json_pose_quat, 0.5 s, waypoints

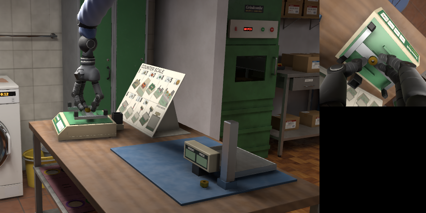R 698 130 118, 0 0 -100, -49 87 0, 29, tips 0 -27 176, 15 24 178, -15 25 178. Base. Camera 44 -1461 493, 53 82 -21, 85 -53 3
{"arm": {"position": [0.698, 0.130, 0.118], "rotation": [0.002, 0.255, -0.967, 0.001], "gripper": 0.029, "thumb": [0.000, -0.027, 0.176], "index": [0.015, 0.024, 0.178], "middle": [-0.015, 0.025, 0.178]}, "base": [0.000, 0.000, 0.000]}

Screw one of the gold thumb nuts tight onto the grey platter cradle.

{"arm": {"position": [0.699, 0.130, 0.117], "rotation": [0.002, 0.663, -0.749, 0.000]}}
